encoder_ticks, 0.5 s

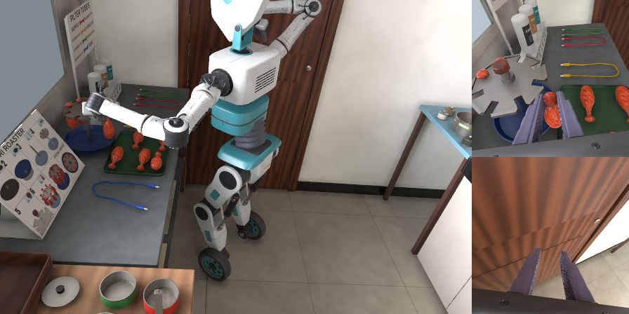R joints 25 138 14 139 -66 108 -58, 219 -446 1198, 5 -70 -71, -100 -6 0, 36. L joints 110 111 -103 99 -51 68 -63, 400 472 1024, 57 -56 -61, -70 -71 0, 24. Torso joints 361. Base. Camera -715 1309 1793, 41 -71 -58, -83 -55 10
2335,3617,2209,3627,1292,3277,1390,36,3296,3307,873,3173,1471,2819,1336,24,361,0,0,2048

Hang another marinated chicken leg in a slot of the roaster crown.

2336,3617,2209,3628,1291,3276,1390,36,3281,3231,870,2962,1489,2790,1317,22,362,0,0,2048
